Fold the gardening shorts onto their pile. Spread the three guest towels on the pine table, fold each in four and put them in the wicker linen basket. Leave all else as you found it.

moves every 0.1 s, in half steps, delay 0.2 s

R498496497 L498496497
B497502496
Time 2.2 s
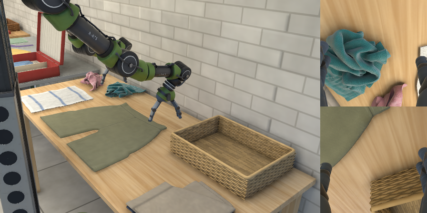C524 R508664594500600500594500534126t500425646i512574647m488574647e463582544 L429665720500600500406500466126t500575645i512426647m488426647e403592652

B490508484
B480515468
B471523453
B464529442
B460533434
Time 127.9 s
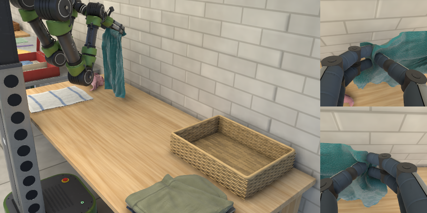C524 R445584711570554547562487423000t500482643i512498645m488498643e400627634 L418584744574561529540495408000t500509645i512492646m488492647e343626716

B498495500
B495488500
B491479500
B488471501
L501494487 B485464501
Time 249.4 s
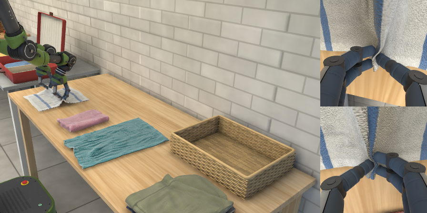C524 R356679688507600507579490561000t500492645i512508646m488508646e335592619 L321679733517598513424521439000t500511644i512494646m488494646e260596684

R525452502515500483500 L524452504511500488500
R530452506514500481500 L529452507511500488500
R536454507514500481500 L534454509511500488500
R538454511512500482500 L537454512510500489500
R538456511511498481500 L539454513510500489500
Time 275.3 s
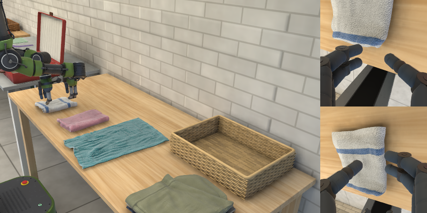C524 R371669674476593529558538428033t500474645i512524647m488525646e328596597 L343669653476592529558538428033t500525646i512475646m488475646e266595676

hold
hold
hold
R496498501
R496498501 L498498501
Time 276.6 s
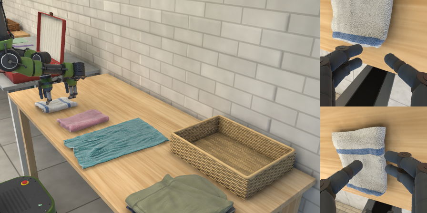C524 R371669674476593530557538427033t500474645i512524647m488525646e328596596 L344669653476592530558538428033t500525646i512475646m488475646e266595675

R501498494 L501498494500500500500 B500472500
B501466500
B501461500
B500456500
B500452499
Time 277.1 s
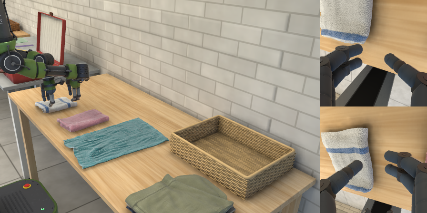C524 R378669665476593529558537428033t500474645i512524647m488525646e336596587 L351669643476593529558538428033t500525646i512475646m488475646e274595666

B501448499
B501444500
B500440500
B500438500
L501496497 B501436500
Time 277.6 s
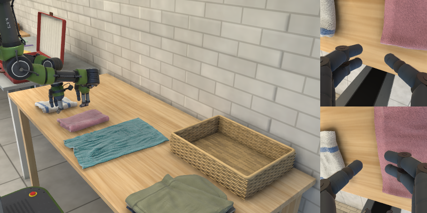C524 R398669642476593529558538428033t500474645i512524647m488525646e358596562 L371669621476593529558538428033t500525646i512475646m488475646e296595641

B501434500
B501432499
B500432499
B501433500
B501434500
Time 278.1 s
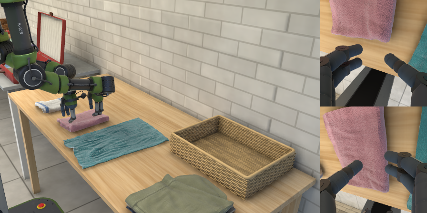C524 R421669615476593529558538428033t500474645i512524647m488525646e381596534 L394669593476593529558538428033t500525646i512475646m488475646e319595613

B501435500
B500437500
B500439500
B500442499
B501446499
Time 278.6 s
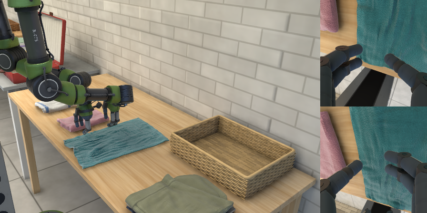C524 R444669588476593529558538428033t500474645i512524647m488525646e403596508 L417669566476592529558538428033t500525646i512475646m488475646e341595587

B501451500
B501455500
B500460500
B500465500
B500471500
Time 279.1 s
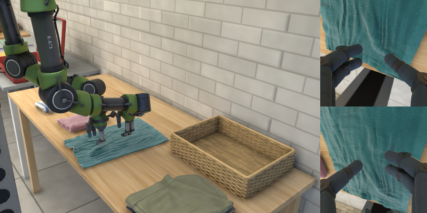C524 R462669567476593529558538428033t500474645i512524647m488525646e420596488 L435669545476592529558538428033t500525646i512475646m488475646e358595567

B500477500
B500483500
B500489500
hold
hold
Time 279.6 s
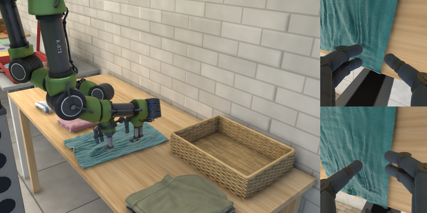C524 R469669557476593529558538428033t500474645i512524647m488525646e426596480 L442669535476592530558538428033t500525646i512475646m488475646e365595559

hold
hold
hold
hold
R500496500493494504500t500494500i500506500m500506500 L495498503504510492500t500506500i500494500m500494500
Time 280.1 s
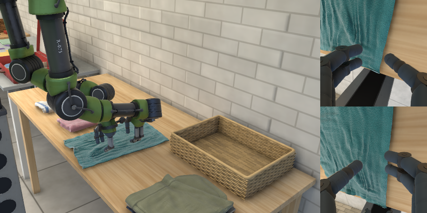C524 R470669557476593529558538427033t500474645i512524647m488525646e427596479 L443669535476593529558538428033t500525646i512475646m488475646e365595558

R501496502488488508500 L490498511507520486500
R501496504489482505500 L484498520505524482500
R499496506492478498500 L484496527499522484500
R498496504495476492500 L483496533492522488500t500501500
R497496502497474485500 L482496538491522489500
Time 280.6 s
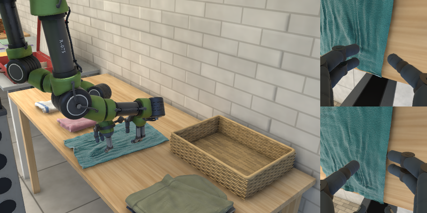C524 R470669556472593523562536430044t500469645i512530647m488530647e432596482 L442669537486593534553536423044t500531646i512470646m488470646e359596560

R498498501501472483500 L482498543490524492500
R498498501503472479500 L482498545490526492500
R499498503503470479500 L481498551491528494500
R498498501503470479500 L480500554491530494500
R498498501505468478500 L481500555492530496500
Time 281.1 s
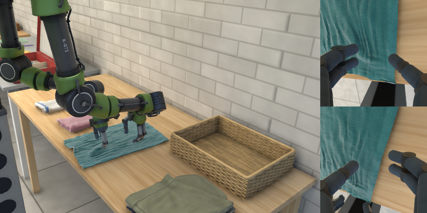C524 R470670557479596517578527443045t500469645i512530647m488530647e432596484 L439669546498596528541527413045t500531646i512469646m488470646e349596563

R497498502504468476500 L482500557492532496500
R496500501504468476500 L484500556494534499500
R496500501502468475500 L486500555496536501500
R496500501501468476500 L487500554495536503500
R496500501500466478500 L487500554495538503500
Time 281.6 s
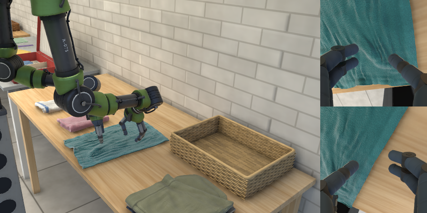C524 R470670557492598516592514464045t500469645i512530647m488530647e431596484 L436670558506597522520521404045t500531646i512469646m488470646e344596562

R496500501498466479500 L488500555494538506500
R496500501498466482500 L488500555496538505500
R496502501496468483500 L490502554497538507500
R496504501496468486500 L490504554497538507500
R496508501493468490500 L493508555497538507500
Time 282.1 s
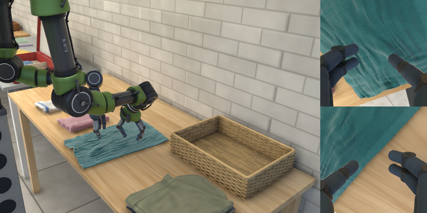C524 R470671558503599515599499487045t500469645i512530647m488530647e430596484 L434671569509598516492517402045t500531646i512469646m488470646e347596561

R494512502493468493500 L494512557496538505500
R494514502492468496500 L496514555498538504500
R492516503492468496500 L496516555498538504500
R492520503491468497500 L496520555499536503500
R489522502492468498500 L497522557499536503500
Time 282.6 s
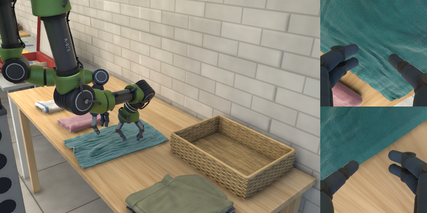C524 R469673558507599512599492511045t500469645i512530647m488530647e432595488 L432673581509599511464513408045t500531646i512469646m488470646e355596562

R489524502490468499500 L498524556501534504500
R489526502491468501500 L501526557501534504500
R489526502491470501500 L502528554501532504500
R488528503492472503500 L503528553501532504500
R489526502492474503500 L503526548499532506500
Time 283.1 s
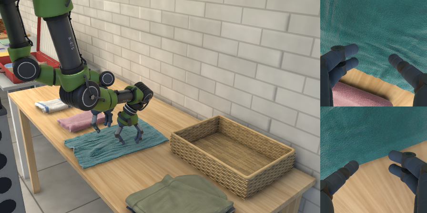C524 R468678559506600507594492532045t500469645i512530647m488530647e435594493 L432678592509599508443512418045t500531646i512469646m488470646e362596566

R489524502493476504500 L504524546498532508500
R491520501493480504500 L505520540495530511500
R491518501495482503500 L504518536494526513500
R493514500495486503500 L503514527493522512500
R494510499498488504500 L502510521495518511500
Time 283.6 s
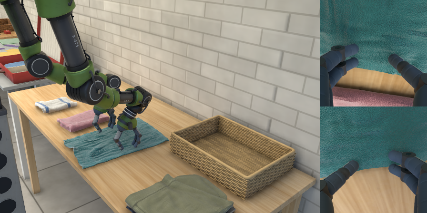C524 R466685559502600502586497551045t500469645i512530647m488530647e439592501 L433685603505600503424506435045t500531646i512469646m488470646e376593575

R496506498 L500504512
L499500506499506503500
hold
hold
hold
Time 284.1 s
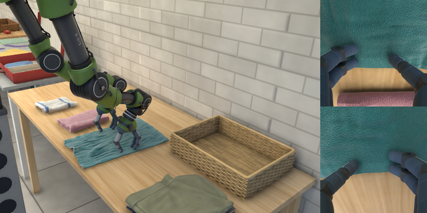C524 R465687560500600500582500557045t500469645i512530647m488530647e440591503 L434687607500600500418500443045t500531646i512469646m488470646e382590578

hold
hold
R500496500
hold
hold
hold
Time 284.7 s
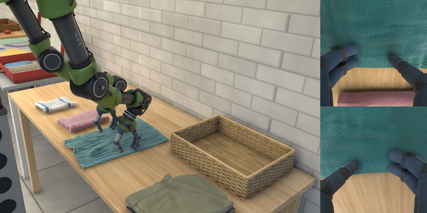C524 R465687560500600500582500557045t500469645i512530647m488530647e440591503 L434687607500600500418500443045t500531646i512469646m488470646e382590578

hold
R499498498 L499498498
R499500498 L499500498
R499502498 L499502498
R499502498 L499502498
R499502498 L499502498
R499502498 L499502498
L497504499
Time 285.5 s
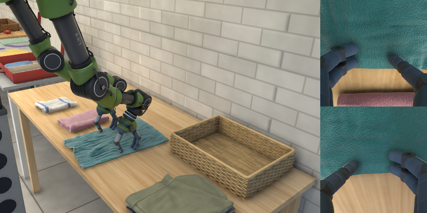C524 R465688560500600500582500557045t500469645i512530647m488530646e440591504 L434688607500600500418500443045t500531646i512469646m488470646e383590579

hold
hold
Ri500501500 Li500500501
L497500499
Lm500499501
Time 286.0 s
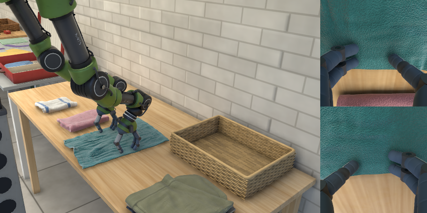C524 R465688560500600501582500557045t500468645i512530646m488530646e441590504 L434689607500600500418500443044t500531645i512470647m488470646e383590579

R498500497
hold
Rt500500501m500501501 Li500499500
Lt500501500
Rt500505500i500496500m500496500 Lt500495500i500505500m500505500
Rt500506500m500495500
Ri500495500m500495500
Rt500505500i500495500m500495500 L498502497t500495500i500505500m500505500
Rt500506500m500495500 Lt500495500i500505500m500505500
Ri500495500m500495500 Lt500495500i500505500m500505500
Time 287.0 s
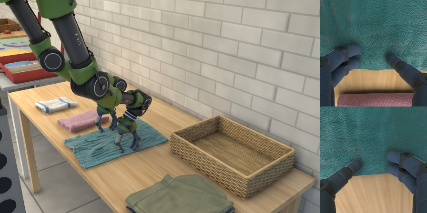C524 R465688560500600501582500557035t500474646i512526646m488526647e441591504 L434689607500600500418501443036t500527645i512474647m488474647e383590579

Rt500506500i500496500m500495500 L496500498t500495500i500505500m500505500
R499502498t500506500i500496500m500495500 Lt500495500i500505500m500505500
Rt500506500i500496500m500495500 Lt500495500i500505500m500505500
Rt500506500i500496500m500495500 Lt500495500i500505500m500505500
R498500497t500505500i500496500m500495500 L496502498t500495500i500505500m500504500
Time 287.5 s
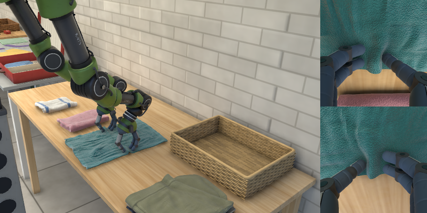C524 R465688560500600501582500557021t500482646i512521646m488520647e441590504 L434689607500600500418500443023t500520645i512480647m488480646e383590579

Rt500505500i500496500m500495500 Lt500495500i500505500m500504500
Rt500505500i500496500m500495500 Lt500495500i500505500m500504500
Rt500506500i500496500m500495500 Lt500495500i500505500m500504500
R498502497t500506500i500495500m500494500 Lt500495500i500505500m500504500
Rt500506500i500495500m500494500 Lt500495500i500505500m500504500
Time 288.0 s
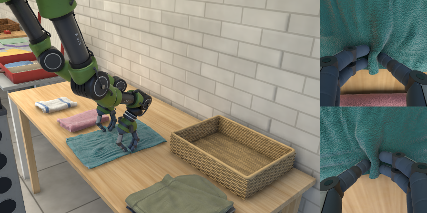C524 R465688560500600501582500557011t500487646i512516647m488515647e441590504 L434689607500600500418500443012t500514645i512486647m488485646e383590579

Ri500495500m500494500 Lt500499500i500506500m500505500
R498502497t500501499i500494499m500493499 L499500498i500506500m500505500
Ri500494499m500495499 Li500506499m500505500
Rt500500499i500493499m500498499 Li500507499m500505500
R497500495 L496502498m500506500
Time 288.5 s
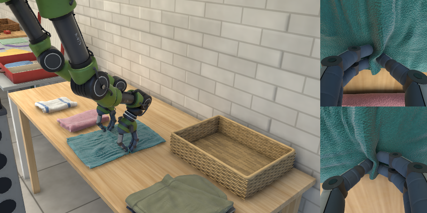C524 R465688560500600501582500557004t500491646i512512647m488511648e441590504 L434688607500600500418500443006t500513646i512491647m488489647e383590579

Ri500494499 Li500506500m500506500
Ri500493499 Lt500499499i500507499m500506499
R497502495i500493499 Lm500507499
Rt500505498i500495498m500495498 Lt500494498i500506497m500505498
Rt500516493i500487494m500487495 Lt500483493i500512493m500511494
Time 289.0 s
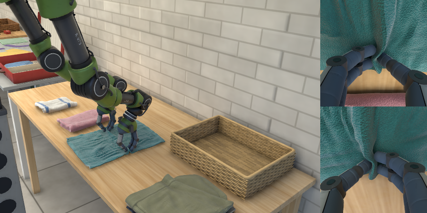C524 R465688560500600501582500557003t500489646i512508648m488511647e441591504 L434688607500600500418501443002t500515646i512496648m488495647e383590579

Rt500525486i500480489m500479490 L495500496t500474487i500519489m500518490
Rt500527484i500478488m500478489 Lt500472484i500522487m500521488
L496500498i500521488
Lt500474485m500520489
L499502498
R498502497
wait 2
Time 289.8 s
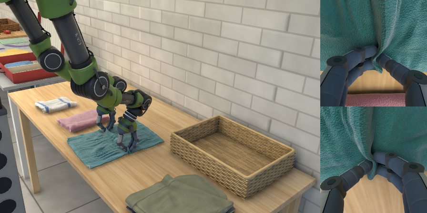C524 R465688560500600501582500557000t500491645i512508647m488509646e441591504 L434689607500600500418500443000t500512645i512497646m488496646e383590579

hold
R498494497500498500500 L496494498501498497500
R498488497501496497500 L496488498503496493500
R498480497502496496500 L496480498505494489500
R499472498506496494500 L496472498508494487500
R501464497509496492500 L499464498509492485500
